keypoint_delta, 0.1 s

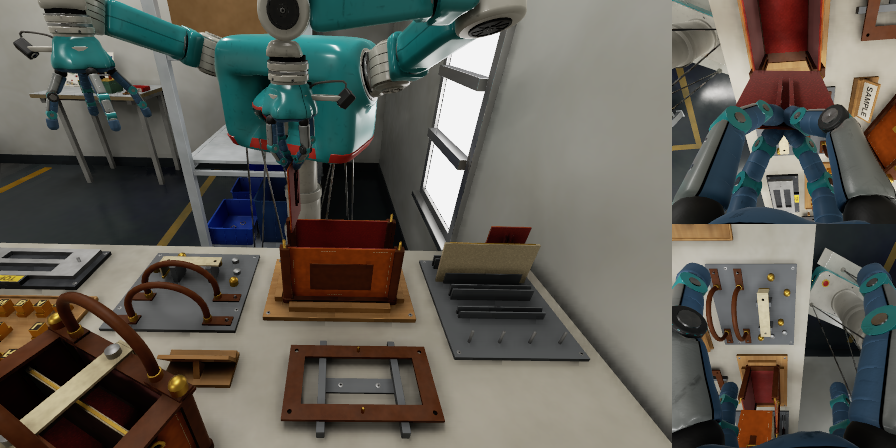R -420 145 586, 0 100 0, 71 0 71, 126, tips 0 -73 123, 72 0 123, 0 72 123, -72 0 123. L -69 194 511, 0 100 1, 66 1 -75, 2, tips 0 8 122, 9 0 122, 0 -7 123, -8 0 122. Base. Camera 1306, 1 53 85, 100 -3 0

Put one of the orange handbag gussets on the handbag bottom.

R500500500t500500500i500500500m500500500r500500500 L485503498498501502502501494t500483489i475500482m500528479r524500482 B500500500
